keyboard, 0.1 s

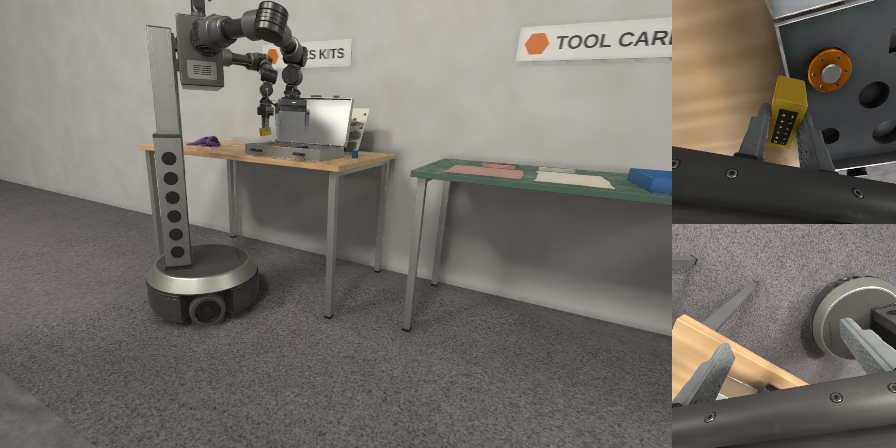R -181 56 1555, 0 100 0, -93 0 -36, 110. L -400 77 2117, -4 100 -3, 59 0 -81, 27. Base. Camera 1007, 1 28 96, 100 -4 0

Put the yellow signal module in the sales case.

L> d9 f1 s4 q6 x9
